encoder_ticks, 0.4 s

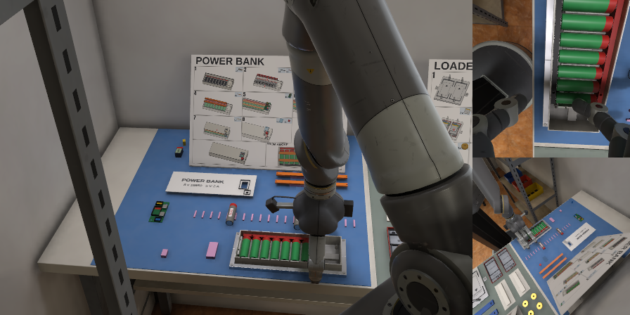R joints 0 35 -23 132 36 23 -19, 414 -136 41, 0 1 -100, 70 -72 -1, 64, tips 0 -47 174, 30 123 158, 0 41 173, -30 125 157. Torso joints 819. Base. Camera -150 449 860, 67 -47 -57, -60 -79 -5
2052,2448,1791,3552,2457,2313,1828,64,0,-47,174,30,123,158,0,41,173,-30,125,157,819,0,0,2048

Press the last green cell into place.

2014,2420,1739,3541,2371,2410,1854,79,0,-48,174,30,125,157,0,53,180,-30,125,157,818,0,0,2048
